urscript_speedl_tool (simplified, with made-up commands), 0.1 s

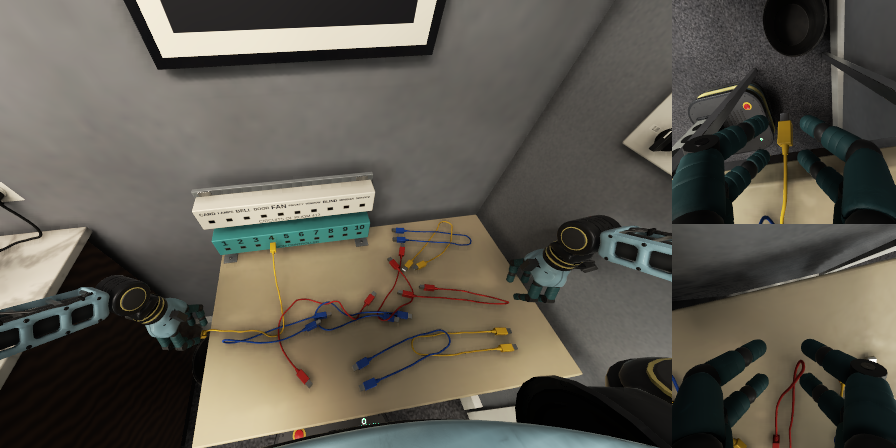R 472 596 281, 1 100 0, -6 0 -100, 30, tips 18 -23 131, 19 23 131, -19 23 131, -19 -23 131. L -368 677 199, 19 98 -1, 7 0 100, 27, tips 19 22 131, 19 -22 131, -19 -22 131, -19 21 131. Base. Camera 1449, 0 77 63, 100 0 0

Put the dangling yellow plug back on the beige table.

right: speedl(in_tool([0.000, 0.000, 0.000, 0.00, 0.00, 0.00]), a=5)
right: rq_move(186)
right: set_thumb([0.000, 0.000, 0.000])
right: set_index([0.000, 0.000, 0.000])
right: set_middle([0.000, 0.000, 0.000])
right: set_ring([0.000, 0.000, 0.000])
left: speedl(in_tool([-0.004, 0.001, 0.032, -0.06, 0.18, 0.03]), a=5)
left: rq_move(193)
left: set_thumb([0.000, 0.000, 0.000])
left: set_index([0.000, 0.000, 0.000])
left: set_middle([0.000, 0.000, 0.000])
left: set_ring([0.000, 0.000, 0.000])
set_base([0.000, 0.000, 0.00])
